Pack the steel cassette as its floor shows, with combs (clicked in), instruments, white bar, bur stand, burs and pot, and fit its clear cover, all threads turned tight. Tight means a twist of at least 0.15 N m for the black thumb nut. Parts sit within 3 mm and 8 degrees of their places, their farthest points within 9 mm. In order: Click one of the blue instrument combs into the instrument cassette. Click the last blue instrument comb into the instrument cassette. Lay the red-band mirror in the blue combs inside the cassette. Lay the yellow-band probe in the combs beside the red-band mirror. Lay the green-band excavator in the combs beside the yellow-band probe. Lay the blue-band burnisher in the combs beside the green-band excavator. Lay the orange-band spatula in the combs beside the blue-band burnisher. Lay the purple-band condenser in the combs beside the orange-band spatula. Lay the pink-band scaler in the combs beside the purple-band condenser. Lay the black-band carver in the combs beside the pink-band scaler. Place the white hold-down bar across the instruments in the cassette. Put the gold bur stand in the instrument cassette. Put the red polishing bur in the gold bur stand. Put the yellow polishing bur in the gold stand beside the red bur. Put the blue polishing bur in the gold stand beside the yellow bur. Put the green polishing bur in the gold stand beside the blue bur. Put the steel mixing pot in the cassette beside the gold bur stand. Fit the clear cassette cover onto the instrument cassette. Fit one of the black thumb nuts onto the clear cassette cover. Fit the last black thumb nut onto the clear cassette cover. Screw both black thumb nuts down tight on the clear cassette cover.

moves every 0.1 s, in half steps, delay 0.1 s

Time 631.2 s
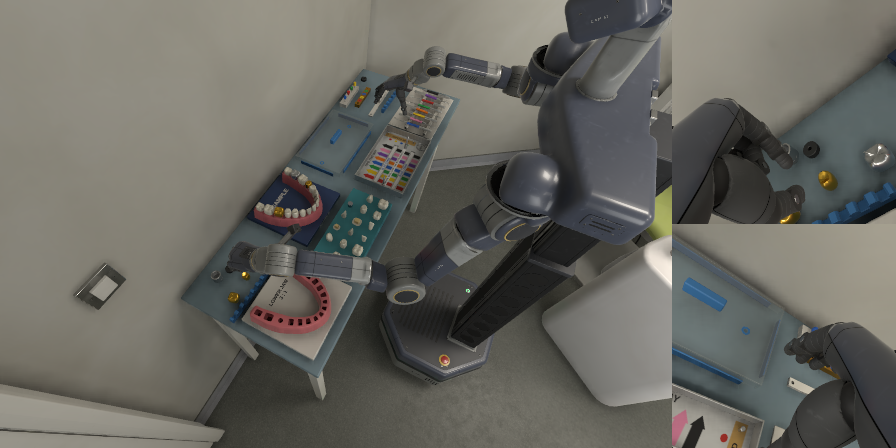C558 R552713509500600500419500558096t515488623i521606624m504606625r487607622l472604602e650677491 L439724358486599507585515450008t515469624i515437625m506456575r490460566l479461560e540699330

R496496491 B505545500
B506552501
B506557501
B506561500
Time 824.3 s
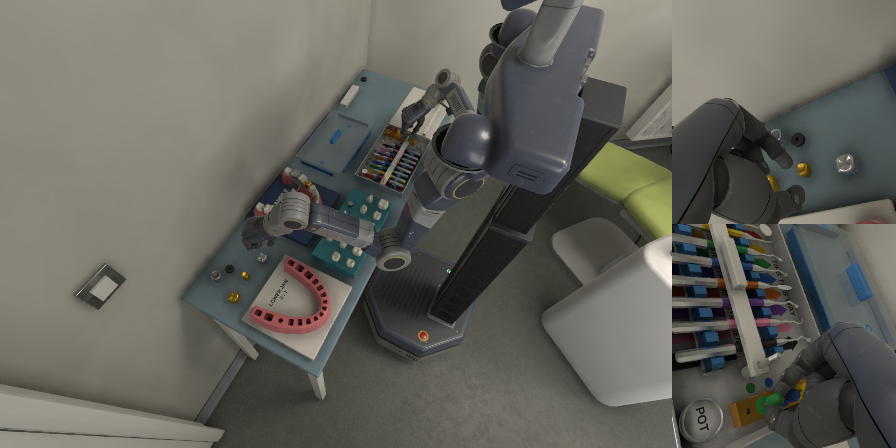C558 R577745509503600506404504473002t515534624i516558625m507544565r490542557l478541552e620710447 L452713372500600500597500476008t515469624i515437625m506456575r490460566l479461560e538707361

Rt500496500i499503500
Rt500497500
Ri500503500m500500502r500500502l500500502
Ri500503500m500501504
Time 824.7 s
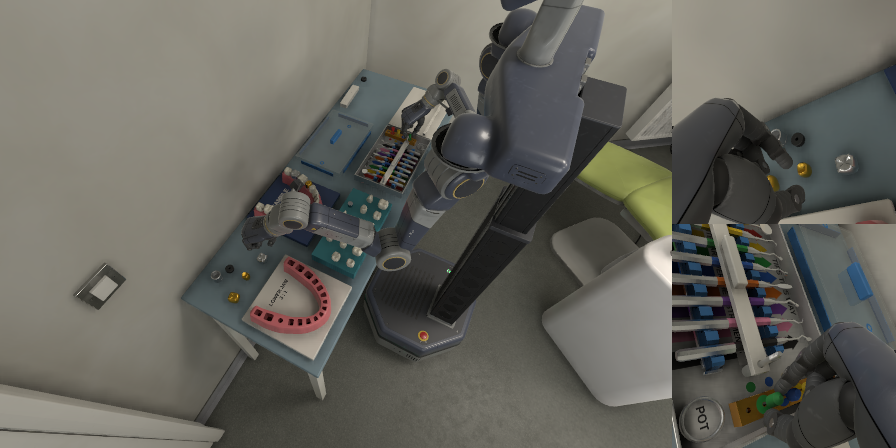C558 R577745509503600506404504473007t515531624i515561625m507544565r490542557l478541552e620710446 L452713372500600500597500476008t515469624i515437625m506456575r490460566l479461560e538707361

Rm500500504r500498506l501498505
R502498499t500499501m500500504r500499505l501499504 L500500500t500505500i500495500
R502490499r500500504 L492502498500496500500t500512500i500488500
R502480499m500500502r500500502l500500502 L479506495500492500500
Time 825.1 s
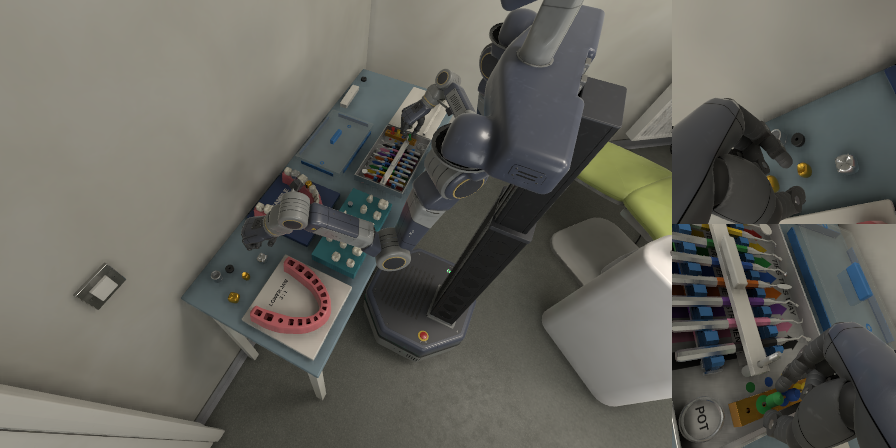C558 R577745509503600506404504473009t514530624i516564625m507544570r490541563l478539557e620710446 L451713372500600500597500476012t515472624i515435625m506456575r490460566l479461560e538707361

R499462503m500500502r500500502 L458512492500484500500
R495448503500504500500m500500502 L440520490500478500500
R480442513498512501500m500500502r500500501l501500501 L426528487500474500500
R464442525498522501500 L418532486499470503500
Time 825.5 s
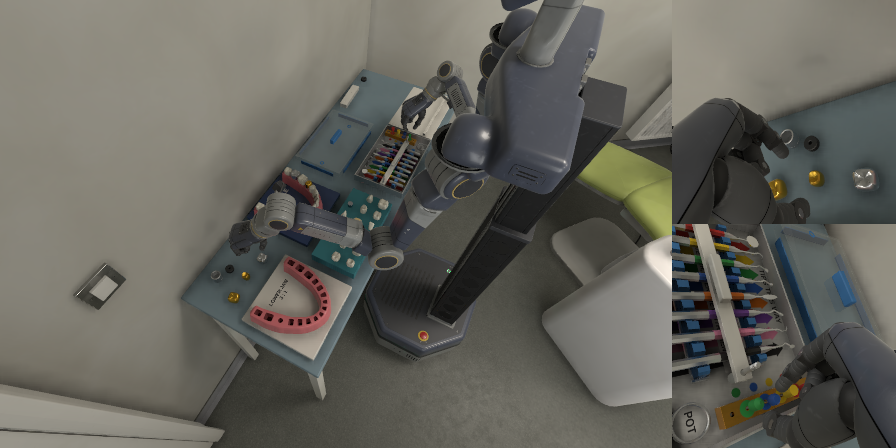C558 R575736510503600506403504475009t514529625i516564625m507544572r490541565l478539559e619710449 L441717370501600500599499489026t515481624i515425625m506456575r490460566l479461560e533705360

R446448539499534503500m499500502 L415536485499468503500
R433454548498544504500 L418542486499468503500
R424458552498548504500 L422548485499470503500
R420460554498550504500 L429554488499474503500
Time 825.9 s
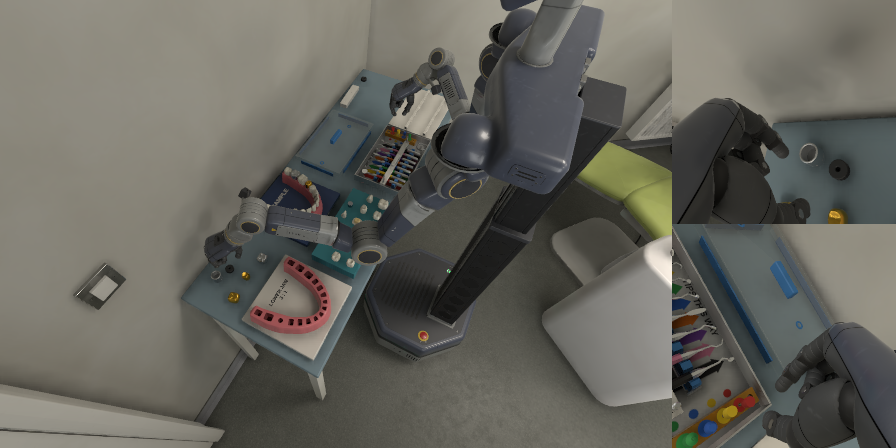C558 R562725519502600503400502503009t514529625i516564626m506544574r490541566l479539559e614711459 L422726367501600500599499512026t515481624i515425625m506456575r490460566l479461560e523699361

R419462555498552504500 L444554489500478500500
R422464555498552504500 L461550492500484500500
R427468552499548503500 L478536496499490503500
R435474544499542503500 L491522497
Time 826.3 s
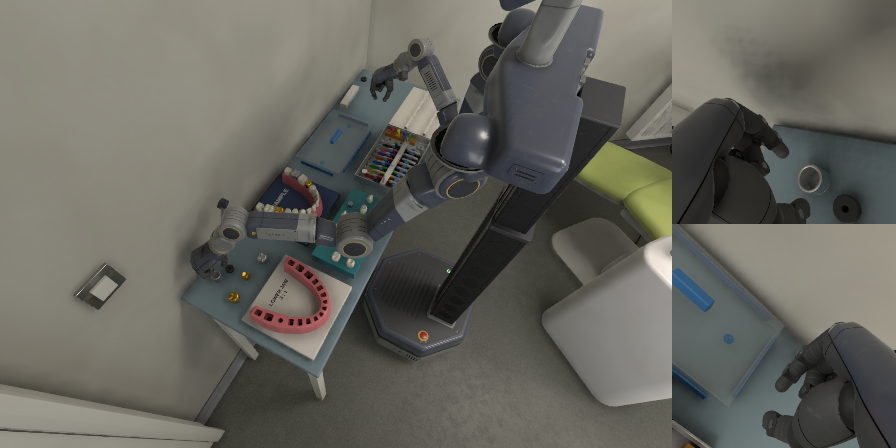C558 R544716531501600501408501540009t514529625i516564626m506544574r490541566l479539559e605710470 L410738365501600500596499527026t515481624i515425625m506456575r490460566l479461560e514693363

R454484531499532503500 L499510498
R473490521499520503500 L502500499
R488496511
R498498504500502500500
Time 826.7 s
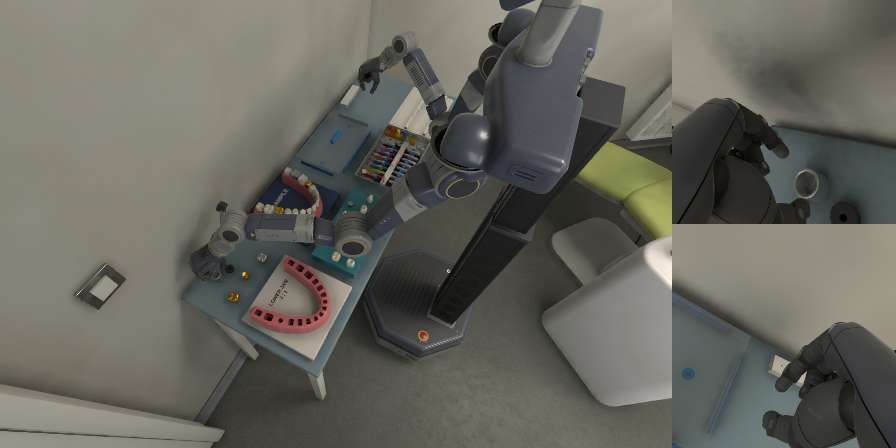C558 R534713537500600500419500558009t514529625i516564626m506544574r490541566l479539559e598708477 L409740365500600500596500528026t515481624i515425625m506456575r490460566l479461560e513692364

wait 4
L502498499
hold
hold
L502498499
hold
